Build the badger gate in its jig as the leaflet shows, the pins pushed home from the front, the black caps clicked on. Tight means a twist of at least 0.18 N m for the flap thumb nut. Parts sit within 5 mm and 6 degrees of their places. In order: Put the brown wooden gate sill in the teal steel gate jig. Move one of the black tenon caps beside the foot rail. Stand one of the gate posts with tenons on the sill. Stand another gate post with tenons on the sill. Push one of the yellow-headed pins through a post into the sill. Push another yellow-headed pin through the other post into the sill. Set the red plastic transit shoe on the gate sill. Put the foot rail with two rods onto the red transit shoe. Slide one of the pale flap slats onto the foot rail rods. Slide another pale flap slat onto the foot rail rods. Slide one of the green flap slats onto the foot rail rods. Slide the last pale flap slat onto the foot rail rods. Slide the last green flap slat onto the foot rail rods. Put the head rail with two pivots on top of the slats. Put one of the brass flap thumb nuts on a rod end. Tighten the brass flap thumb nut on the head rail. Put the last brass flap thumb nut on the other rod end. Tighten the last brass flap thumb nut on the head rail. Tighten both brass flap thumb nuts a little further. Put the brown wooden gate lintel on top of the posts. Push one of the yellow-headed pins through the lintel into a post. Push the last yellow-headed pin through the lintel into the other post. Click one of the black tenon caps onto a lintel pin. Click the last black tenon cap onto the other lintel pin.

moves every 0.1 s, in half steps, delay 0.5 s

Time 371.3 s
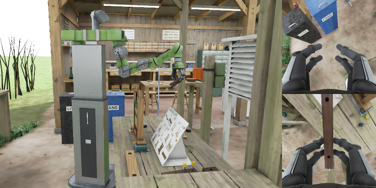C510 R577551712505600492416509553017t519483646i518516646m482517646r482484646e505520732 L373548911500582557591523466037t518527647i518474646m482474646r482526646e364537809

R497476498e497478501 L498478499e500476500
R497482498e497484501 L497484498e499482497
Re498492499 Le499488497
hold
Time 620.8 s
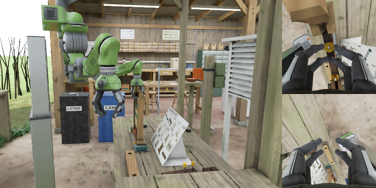C510 R472555462501600501401500515034t519475647i518525647m482524646r482475647e434516525 L493582681500600500599500484021t518518646i518481646m482494642r482505642e419534666

L499500502500494500500t500497499i500503499m500497501r500503501
L503500500500460500500t500499500i500501500m500501500r500499500
L508500496500422500500t500501500i500500499m500503499r500497499
L512500497498406499500t500502500i500499500m500502499r500499499
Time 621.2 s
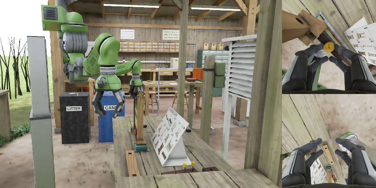C510 R472555462501600501401500515034t519475647i518525647m482524646r482475647e435516525 L491582682500600500583500444023t518519647i518480647m482491643r482509643e417533666

L513498500498404499500t500502500i500498500m500500499r500501499
L510498503500404500500t500503500i500497500m500498500r500503500
L511498506500404500500t500504500i500495500m500493501r500507501
L509498507500404500500t500502500i500497500m500491502r500509502
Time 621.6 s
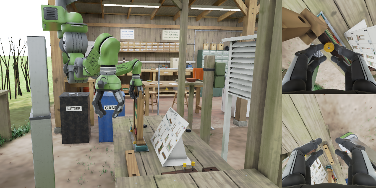C510 R472555462501600501401500515034t519475647i518525647m482524646r482475647e435516525 L492582682500600500589500455024t518519647i518479647m482486645r482513645e417533666

L508498509500410500500t500501500i500499500m500491502r500509502
L503498505500442500500i500501500r500507502
L499498502m500496501
hold
